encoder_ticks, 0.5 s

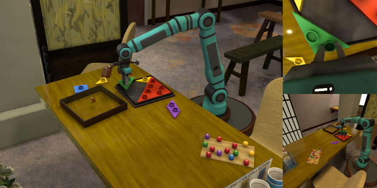R joints 23 11 101 0 68 -13, 693 -267 68, -1 -1 -100, 16 99 -1, 34. Base. Camera 1700 1205 1041, -53 -68 -51, -79 61 0
2307,2172,3193,2043,2826,1898,34,0,0,2048

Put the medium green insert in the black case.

2306,2172,3202,2046,2811,1892,26,0,0,2048
